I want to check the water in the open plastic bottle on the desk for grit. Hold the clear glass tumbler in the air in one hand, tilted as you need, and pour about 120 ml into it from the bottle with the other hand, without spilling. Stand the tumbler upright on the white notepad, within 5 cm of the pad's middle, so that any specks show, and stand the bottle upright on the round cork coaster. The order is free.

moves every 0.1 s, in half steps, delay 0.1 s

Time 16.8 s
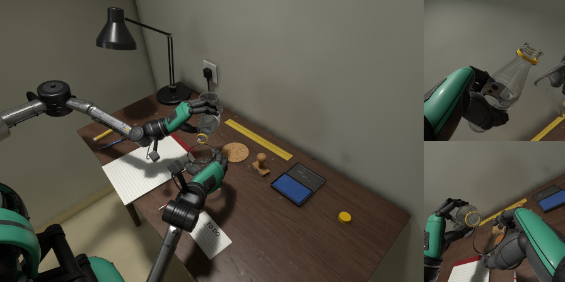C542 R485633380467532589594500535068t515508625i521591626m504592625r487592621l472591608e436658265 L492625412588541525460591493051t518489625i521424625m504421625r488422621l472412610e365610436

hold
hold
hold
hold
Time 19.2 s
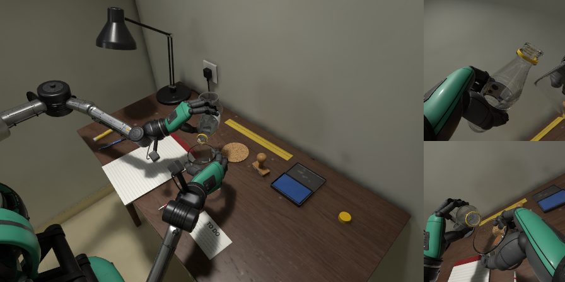C542 R485633380467532589594500535068t515508625i520591626m504592625r487592621l472591608e436658265 L492625412588541525460591493051t518489625i521424625m504421625r488422621l472412610e365610436

hold
L497494498507500498500e502490501
L497490498514500498500
L497488498516500499500
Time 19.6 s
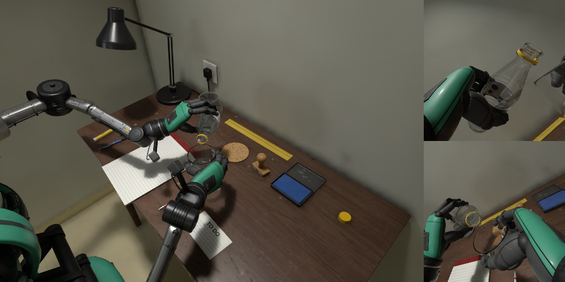C542 R485633380467532589594500535068t515508625i520591626m504592625r487592621l472591608e436659265 L492625412588539526461592496051t518489625i521424625m504421625r488422621l472412610e365610436

L498484499514500498500
L498484499515500496500
L500484497517500498500
L498484496516500499500
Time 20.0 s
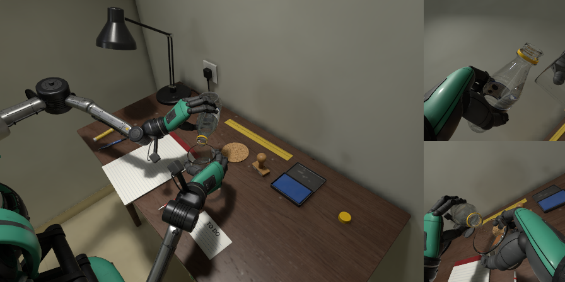C542 R485633380467532589594499535068t515508625i520591626m504592625r487592621l472591608e437659265 L492622412589534531462592506051t518489625i521424625m504421625r488422621l472412610e365608436

L498484496514500498500
L498486499510500497500
hold
L499506502492500501500
